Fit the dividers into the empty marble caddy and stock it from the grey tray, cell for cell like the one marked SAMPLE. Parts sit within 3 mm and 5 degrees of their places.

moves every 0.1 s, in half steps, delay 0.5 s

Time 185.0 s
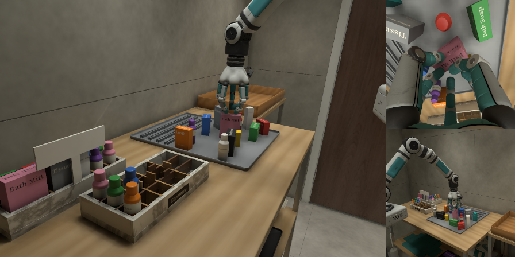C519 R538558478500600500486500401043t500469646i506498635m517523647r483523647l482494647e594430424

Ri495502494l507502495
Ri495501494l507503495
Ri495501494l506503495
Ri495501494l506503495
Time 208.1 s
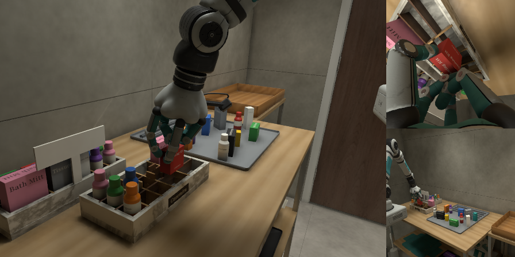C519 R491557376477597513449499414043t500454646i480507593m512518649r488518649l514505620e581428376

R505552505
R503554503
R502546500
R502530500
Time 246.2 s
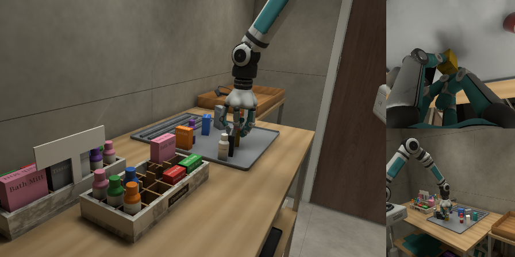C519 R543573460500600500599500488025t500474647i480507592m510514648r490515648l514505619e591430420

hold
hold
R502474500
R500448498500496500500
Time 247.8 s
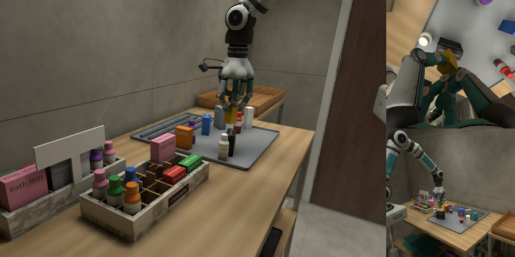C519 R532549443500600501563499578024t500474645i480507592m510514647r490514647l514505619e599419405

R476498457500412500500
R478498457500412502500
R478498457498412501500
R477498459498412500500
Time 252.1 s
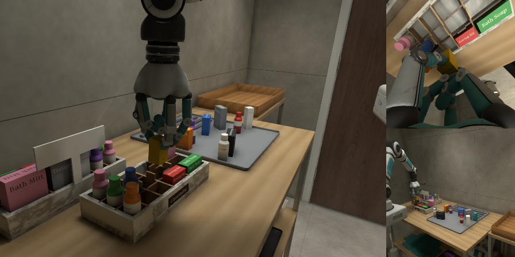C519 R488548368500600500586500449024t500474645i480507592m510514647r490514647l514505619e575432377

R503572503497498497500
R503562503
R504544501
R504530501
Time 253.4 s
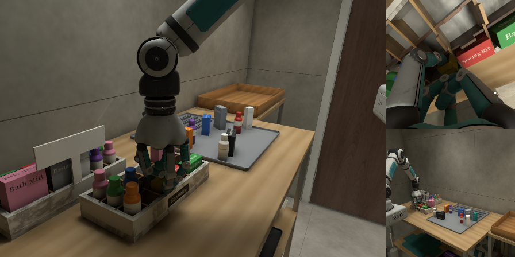C519 R489572369504600497587495451024t500474645i480507592m510514647r490514647l514505619e565444377

Rt500501501m502502500r498503500
Rt500499501m502502499r498503499
Rm502503499r498503499
Rm502503499r497503500
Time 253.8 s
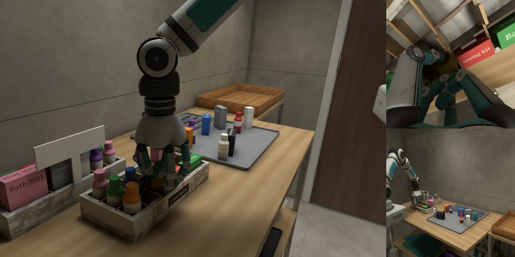C519 R489572369504600497587495451033t500469645i480507592m512517647r488517647l514505619e565444377

Rm502503500
hold
R502496500
R502484500
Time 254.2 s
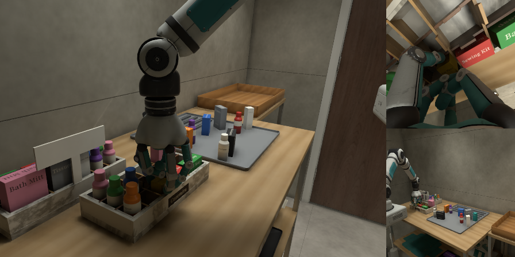C519 R489572369504600497587495451037t500470646i480507592m514520646r486520646l514505619e565444377

R502468500
R504456501
R505452505500502500500
R509448523500510500500
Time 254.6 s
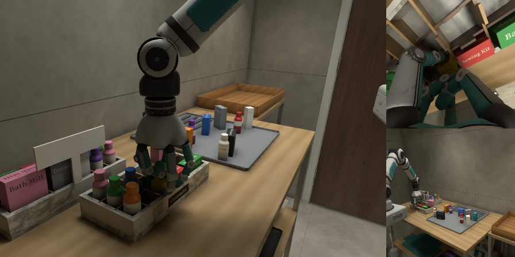C519 R489572369504600497587495451042t500469646i480507592m516523646r483523646l514505619e565444377

R513448545500522498500
R525464581502538499500
R536484610504554499500
R541492624502564499500
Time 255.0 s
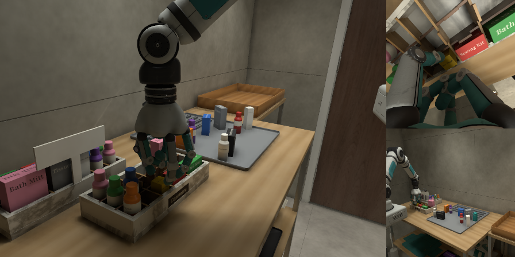C519 R489564369504600497587495450042t500469646i480507592m516523646r483523646l514505619e568440377

R540494626502568500500
R540496628504572499500
R540494628504576499500
R540494626504578499500
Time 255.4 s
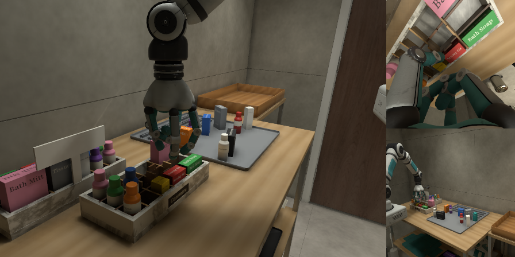C519 R494556385504600498570496428042t500469646i480507592m516523646r483523646l514505619e574433384

R542494626504580499500
R542494628504582499500
R540494628504582499500
R540496628504584499500
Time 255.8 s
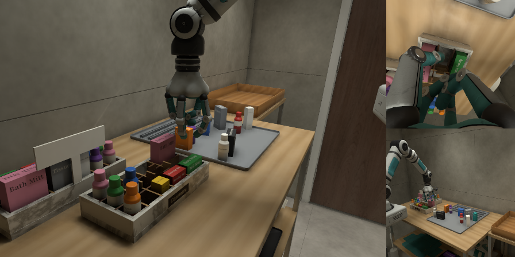C519 R502556413503600497522497402042t500469646i480507592m516523646r483523646l514505619e579430396

R540496628504584501500
R540494626502582500500
R540494626502582500500
R540494626502580499500
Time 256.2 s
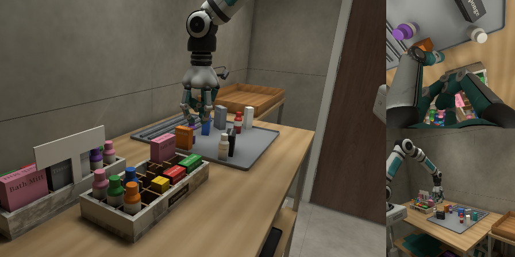C519 R511555441502600498461499408042t500469646i480507592m516523646r483523646l514505619e583430408

R540496626502578499500
R540496626504576501500
R540494626504572501500
R539494621502566500500
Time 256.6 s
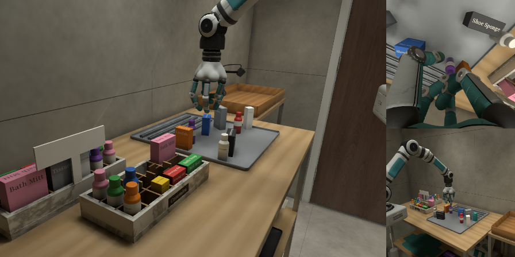C519 R519554469501600498414500449042t500469646i480507592m516523646r483523646l514505619e586433420

R535498612502560500500
R531504597502548500500
R524512576502536500500
R515524547502524500500
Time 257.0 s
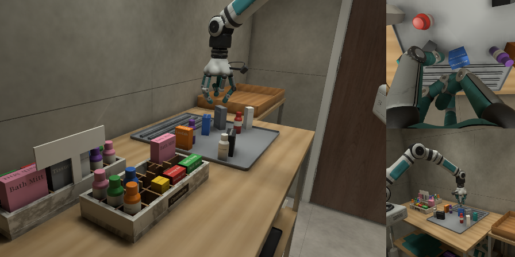C519 R527553497500600499400500505042t500469646i480507592m516523646r483523646l514505619e589441433

R509530521502512500500
R505518505
hold
hold
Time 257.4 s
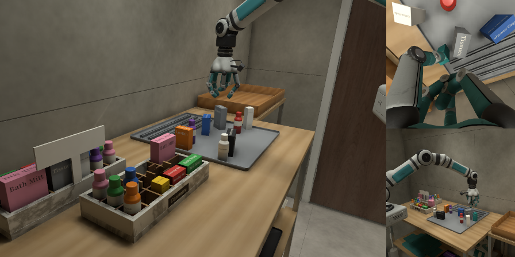C519 R534554519500600499409500541042t500469646i480507592m516523646r483523646l514505619e591452444

hold
hold
hold
R499498496
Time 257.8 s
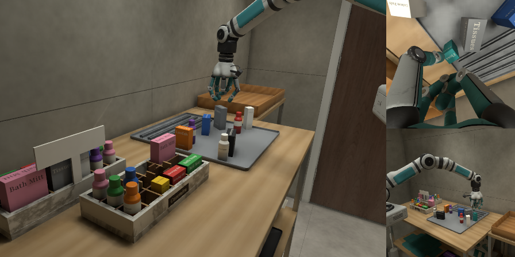C519 R535559522500600500411500546042t500469646i480507592m516523646r483523646l514505619e590455446

R500498494
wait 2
R500498498
hold
R500504498
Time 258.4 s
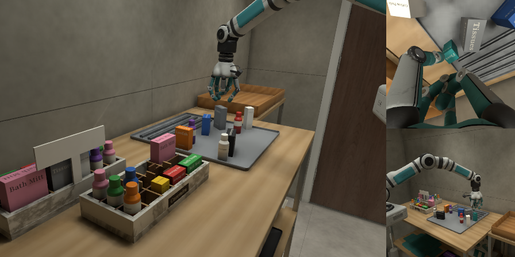C519 R535559521500600500411500546042t500469646i480507592m516523646r483523646l514505619e590455446

R501516496
R500528494
R500536494
R501534496
R500528498
R500518498
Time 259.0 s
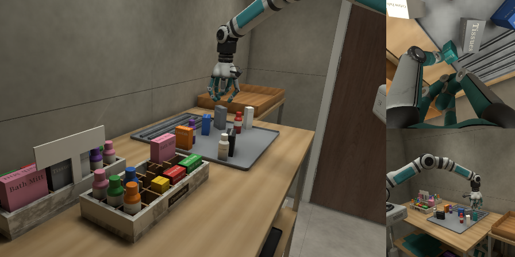C519 R534561521500600500411500546042t500469646i480507592m516523646r483523646l514505619e590456446

hold
R502498499
hold
hold
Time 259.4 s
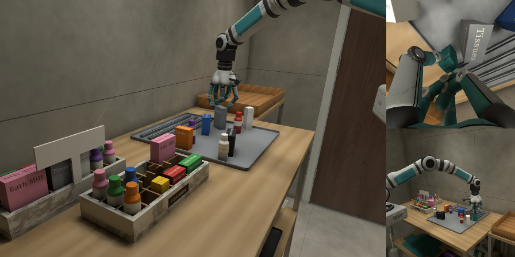C519 R534568520500600500411500546042t500469646i480507592m516523646r483523646l514505619e589459447

Rt500504500m498497500r502497500
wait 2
Rm498497500r502497500
Rm498497500r502497500
Rm498497500r502497500
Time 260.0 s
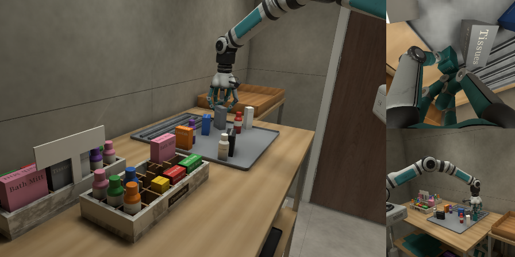C519 R534569521500600500411500546042t500470646i480507592m516523646r483523646l514505619e589460448

Rm498497500r502497500
Rm498497500r502497500
Rm498497500r502497500
Rm498497500r502497500
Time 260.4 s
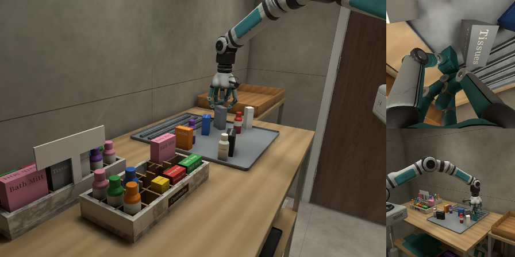C519 R534569521500600500411500546034t500473646i480507592m514519646r486519646l514505619e589460448

Rt500501500m498497500r502497500
Rt500503499m498497500r502497500
R500496498t500505499m499497500r502498500
R500484498t500506498m499496499r503497499
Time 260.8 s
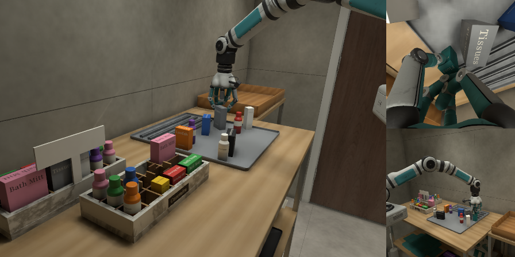C519 R534569521500600500411500546028t500473646i480507592m511516646r488516647l514505619e589460448

R500470498t500507497
R502454499t500507497m498494498r503495498
R502448499m497494497r503494497
R503464497t500506497r502493497
R501486496
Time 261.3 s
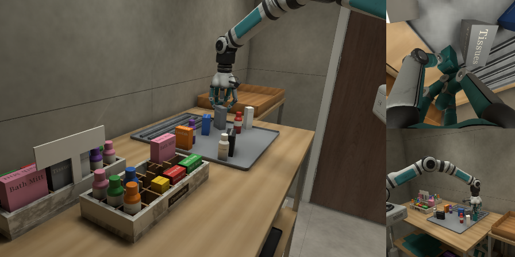C519 R534568521500600500411500546025t500474647i480507592m510515648r490515648l514505619e589459447

R500498498
hold
hold
hold
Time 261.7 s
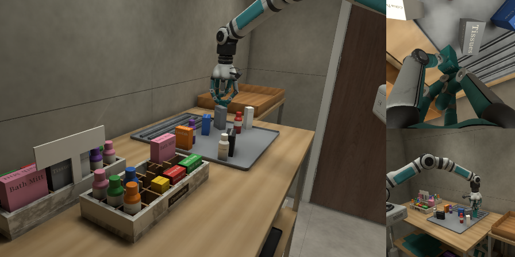C519 R534559520500600500411500546024t500474646i480507592m510514648r490514648l514505619e590455446

R502470499
R501440496
R494414482
R486408459
R472426425
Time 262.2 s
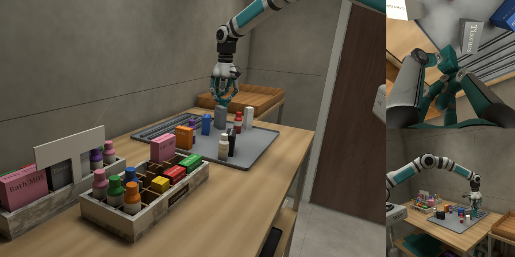C519 R534559520500600500411500546024t500474646i480507592m510514647r490514648l514505619e590455446

R461458393
R453482377
R451494376500502500500
R453498377
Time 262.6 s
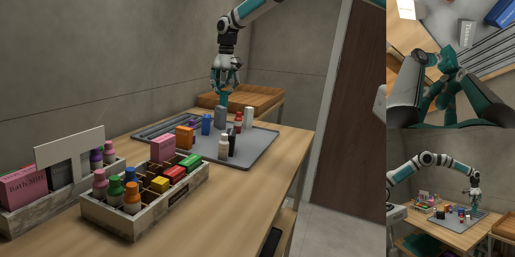C519 R533546518500600500411500546024t500474646i480507592m510514647r490514648l514505619e592446441

R455496377498502500500
R455496377
R455496377
R453496377498502501500
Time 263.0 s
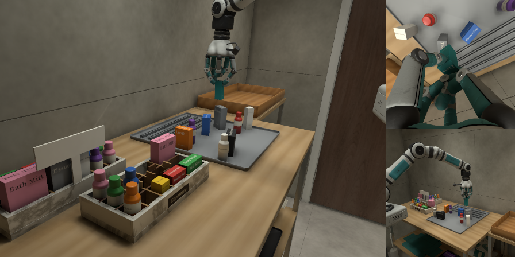C519 R524538495500600501411500546024t500474646i480507592m510514647r490514648l514505619e591434427

R455498377
R454498379500502500500
R454496379500502500500
R454496379
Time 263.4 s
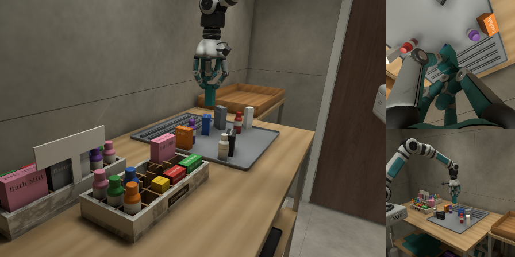C519 R514538468500600501412500547024t500474646i480507592m510514647r490514648l514505619e589429415

R454496379498502501500
R454498379
R454498379
R454498379
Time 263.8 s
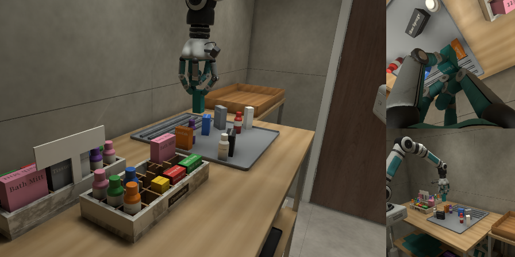C519 R503537441500600501413500549024t500474646i480507592m510514647r490514648l514505619e585427404

R454496379498502500500
R455496383
R460498391
R467504409500500502500
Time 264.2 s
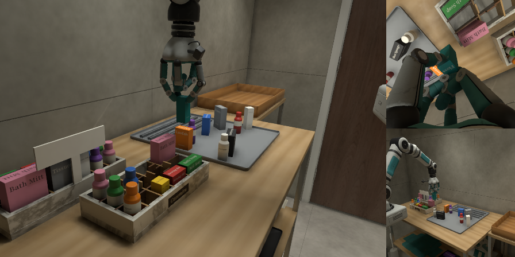C519 R492537414500600500413500550024t500474646i480507592m510514647r490514648l514505619e581428393

R475512430
R486524459
R497530487
R502520500
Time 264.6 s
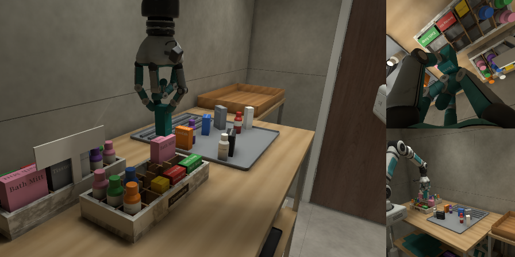C519 R482537388501600500414500551024t500474646i480507592m510514647r490514648l514505619e574433384

hold
hold
R502496500
hold
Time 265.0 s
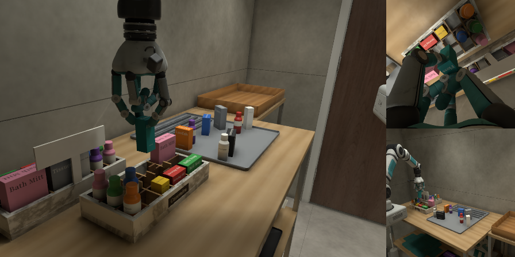C519 R477541374500600500414500551024t500474646i480507592m510514647r490514648l514505619e570438379

hold
R503498503
hold
R503496503
hold
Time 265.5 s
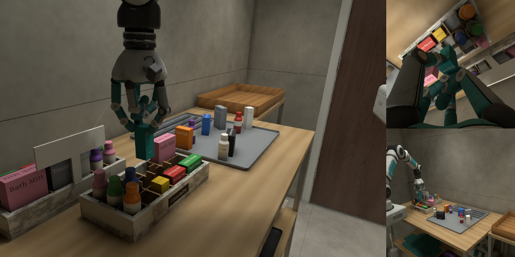C519 R477543374500600500414500551024t500474646i480507592m510514647r490514648l514505619e570438379

hold
hold
R504518501501502502500
R504540501503502505500
R504560501505502505500
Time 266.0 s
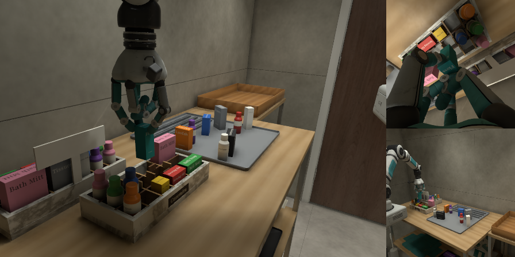C519 R477543375500600500414500551024t500474646i480507592m510514647r490514648l514505619e570438379

R502570500505500505500
R502572499503500505500
R502562500
R501544502
R503530503
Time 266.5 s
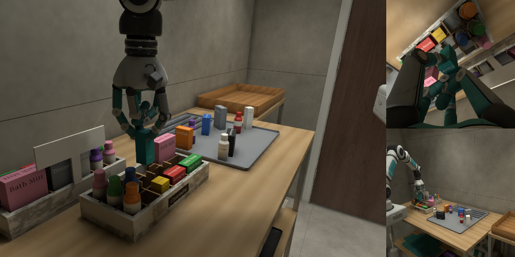C519 R477549375498600502414497552024t500474646i480507592m510514647r490514648l514505619e569440379

R504514501
hold
hold
Rt500494500m502503500r498503500
